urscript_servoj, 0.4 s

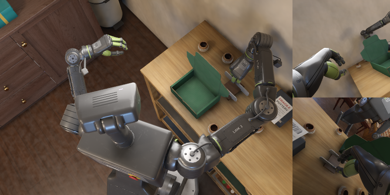R joints 77 36 -76 55 -78 108 45, 519 -287 118, 15 2 -99, -90 43 -13, 16, tips 15 31 124, 24 62 125, 6 62 125, -10 40 66, -22 39 60. L joints 9 17 30 118 87 -82 -34, 436 237 230, 40 -62 -67, -55 43 -72, 16, tips 15 -31 124, 24 -62 125, 6 -62 125, -10 -40 66, -21 -39 60. Torso joints 451. Base. Camera -139 -292 1450, 30 26 -92, 37 -92 -14
servoj([1.3439, 0.6333, -1.3180, 0.9581, -1.3672, 1.8826, 0.7779]) # right
rq_move(212) # right
set_thumb([0.015, 0.031, 0.124]) # right
set_index([0.024, 0.062, 0.125]) # right
set_middle([0.006, 0.062, 0.125]) # right
set_ring([-0.010, 0.040, 0.066]) # right
set_little([-0.022, 0.039, 0.060]) # right
servoj([0.1651, 0.2940, 0.5215, 2.0626, 1.5179, -1.4323, -0.5937]) # left
rq_move(212) # left
set_thumb([0.015, -0.031, 0.124]) # left
set_index([0.024, -0.062, 0.125]) # left
set_middle([0.006, -0.062, 0.125]) # left
set_ring([-0.010, -0.040, 0.066]) # left
set_little([-0.021, -0.039, 0.060]) # left
set_torso([0.451])
set_base([0.000, 0.000, 0.0000])

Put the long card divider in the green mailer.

servoj([1.2976, 0.6008, -1.3526, 0.8854, -1.4042, 1.8402, 0.8275]) # right
rq_move(211) # right
set_index([0.024, 0.062, 0.126]) # right
set_middle([0.006, 0.063, 0.125]) # right
set_little([-0.021, 0.039, 0.060]) # right
servoj([0.2743, 0.3174, 0.3198, 1.9923, 1.4174, -1.4694, -0.7776]) # left
rq_move(211) # left
set_index([0.024, -0.062, 0.126]) # left
set_middle([0.006, -0.063, 0.125]) # left
